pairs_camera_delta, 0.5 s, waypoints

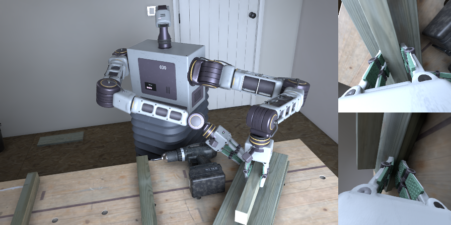R 289 179 1181, 77 63 -8, -44 62 64, 16. L 297 220 1004, 6 87 48, -89 -17 43, 36. Camera 798, -6 -87 -49

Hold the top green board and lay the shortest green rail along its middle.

R: position x=+1 y=+7 z=+4 rotation rx=+0.5 ry=-0.5 rz=+1.0 grip=-2 | L: position x=-3 y=+12 z=+4 rotation rx=+0.0 ry=-0.1 rz=+0.1 grip=-35
